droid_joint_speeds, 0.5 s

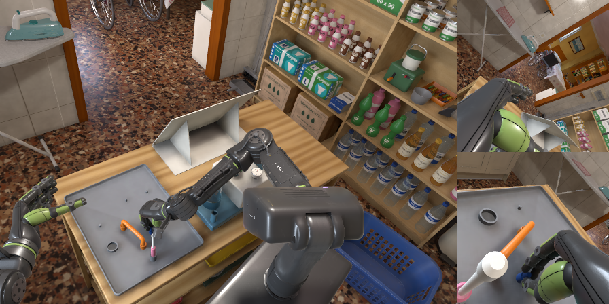R joints 85 31 -114 110 32 -59 90, 481 -64 36, 4 1 -100, 97 22 4, 3, tips 15 32 124, 24 51 125, 6 49 124, -10 40 65, -21 39 59. L joints 43 58 -16 117 93 -47 92, 483 163 432, 7 -100 0, -97 -7 25, 96, tips 15 12 123, 21 -106 124, 4 -106 125, -13 -107 122, -28 -104 102. Torso joints 474. Base. Camera -7 330 1060, 38 -60 -71, -75 -65 15

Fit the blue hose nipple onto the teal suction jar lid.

[0.12, 0.01, 0.00, 0.06, 0.11, -0.02, -0.02, 1.00, 0.002, 0.007, -0.003, -0.001, -0.004, -0.001, -0.002, -0.002, -0.002, 0.000, 0.000, -0.007, -0.001, 0.002, -0.006, 0.00, 0.00, 0.00, 0.00, 0.00, 0.00, 0.00, 0.00, 0.000, 0.000, 0.000, 0.000, 0.000, 0.000, 0.000, 0.000, 0.000, 0.000, 0.000, 0.000, 0.000, 0.000, 0.000, 0.001, 0.000, 0.000, 0.000]
